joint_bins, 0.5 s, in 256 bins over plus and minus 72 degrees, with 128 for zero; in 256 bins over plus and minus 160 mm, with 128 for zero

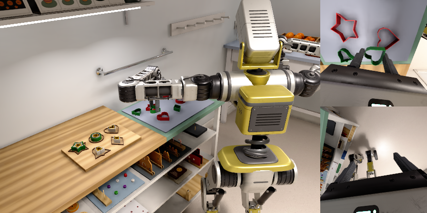R joints 113 61 -93 125 -71 97 -115, 336 -224 201, 0 0 -100, 0 -100 0, 110. L joints 99 94 -103 118 -92 86 -35, 321 420 74, 1 -1 -100, -86 -51 0, 52. Torso joints 351. Base. Camera -902 410 722, 88 -2 -47, -3 -100 -3

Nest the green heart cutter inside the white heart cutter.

128 128 128 128 128 128 128 255 133 154 128 111 125 134 59 107 129 128 128 128
